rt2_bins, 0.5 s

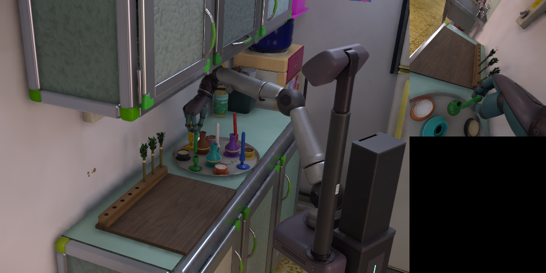R 616 143 173, 0 0 -100, -18 98 0, 6, tips 15 36 124, 24 56 126, 6 56 124, -10 43 56, -22 42 51. Base. Camera -867 1236 976, 72 -55 -41, -60 -80 3

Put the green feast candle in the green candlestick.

0 123 130 119 131 139 128 255 128 128 128 128 128 128 128 128 128 128 128 128 128 128 128 128 128 128
